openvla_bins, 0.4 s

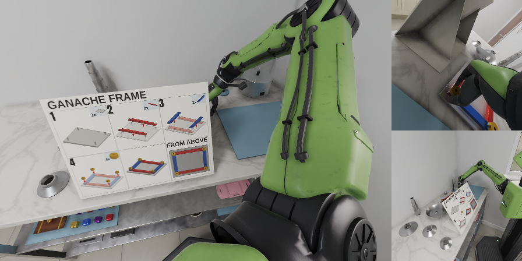R 46 -69 670, 0 67 74, -94 25 -22, 18, tips 15 24 125, 15 70 126, 7 44 71, -10 42 64. Base. Head -38 48. Camera 492, 0 -67 -74

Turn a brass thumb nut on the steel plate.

128 128 128 128 128 128 18 116 136 128 139 120 128 128 128 128 128 128 128 128 128 128 128 128
